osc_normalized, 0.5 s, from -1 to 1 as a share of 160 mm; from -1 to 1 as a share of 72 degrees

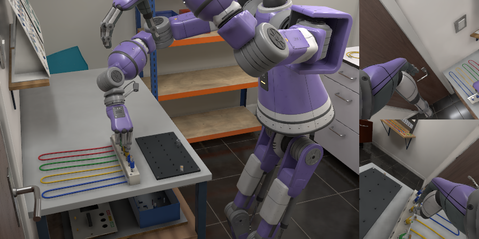R 520 -14 81, 0 0 -100, 2 100 0, 0, tips 17 36 124, 16 56 125, 6 45 62, -10 43 56. L 535 209 498, 0 0 -100, -100 0 0, 96, tips 15 12 123, 21 -106 124, 4 -106 125, -13 -107 122. Base. Camera 765 1157 773, -31 -84 -45, -94 35 -1

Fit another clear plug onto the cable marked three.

[-0.007, 0.006, -0.035, 0.002, 0.002, -0.033, 1.00, -0.002, 0.006, -0.006, 0.000, -0.008, -0.001, 0.000, 0.000, 0.000, 0.000, 0.000, 0.000, 0.000, 0.000, 0.000, 0.000, 0.000, 0.000, -1.00, 0.000, 0.000, 0.000, 0.000, 0.000, 0.000, 0.000, 0.000, 0.000, 0.000, 0.000, 0.000, 0.000, 0.000, 0.000]
